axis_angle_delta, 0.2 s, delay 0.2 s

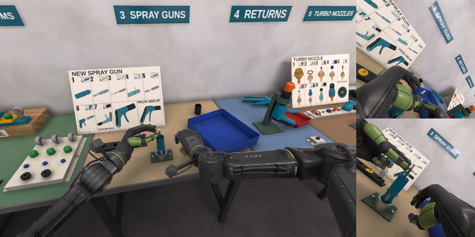R 537 -114 839, 56 7 -83, 82 11 56, 18, tips 15 30 124, 23 63 125, 7 63 125, -10 40 66, -22 39 60. L 545 -16 916, 22 -98 -1, -98 -22 -2, 18, tips 15 -30 125, 24 -63 126, 6 -63 125, -10 -40 66, -21 -39 60. Base. Head -11 35. Camera 108 -18 1284, 80 -16 -58, -20 -98 0

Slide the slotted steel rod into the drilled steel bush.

right position: 0.0 0.0 0.0; thumb: 0.0 0.0 -0.1; index: 0.0 0.0 0.0; middle: 0.0 0.1 0.0; ring: 0.0 0.0 0.0; little: 0.0 0.0 0.0
left position: 0.1 -1.5 -0.1; gripper: 1.7; thumb: 0.0 0.0 0.0; index: 0.0 0.0 -0.1; middle: 0.0 0.0 0.0; ring: 0.0 0.0 0.0; little: 0.1 0.0 -0.1
base: 0.0 0.0 0.0
